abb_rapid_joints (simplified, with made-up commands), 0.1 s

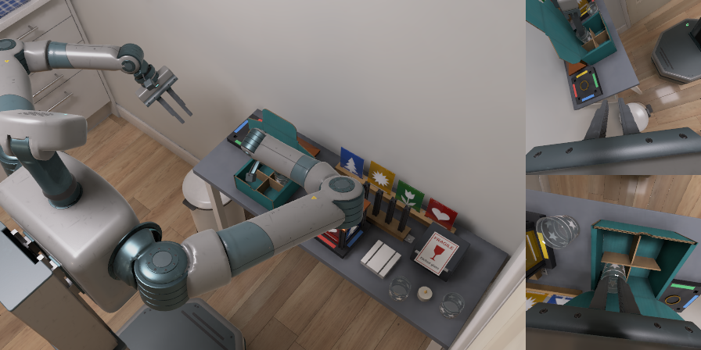R joints 79 24 -103 106 53 -76 90, 631 -66 71, 38 -1 -93, 0 100 -1, 20. L joints 82 68 -93 117 90 -55 121, 559 285 172, 21 -42 -88, -93 19 -31, 24. Torso joints 767. Base. Camera -80 -713 1405, 40 42 -81, 64 -76 -7
T_ROB_R: MoveAbsJ [79.4,24.2,-102.8,105.6,52.7,-75.6,89.6], v10, fine, tool0;
T_ROB_R: g_MoveTo 19.5;
T_ROB_L: MoveAbsJ [82.1,67.9,-93.2,116.8,90.5,-54.8,121.2], v10, fine, tool0;
T_ROB_L: g_MoveTo 23.7;
Set_torso [766.7];
Set_base [0.0,0.0,0.0];

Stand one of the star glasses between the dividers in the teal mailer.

T_ROB_R: MoveAbsJ [77.9,23.9,-103.7,104.6,50.9,-74.3,89.9], v150, fine, tool0;
T_ROB_R: g_MoveTo 25.5;
Set_base [0.0,0.2,0.0];
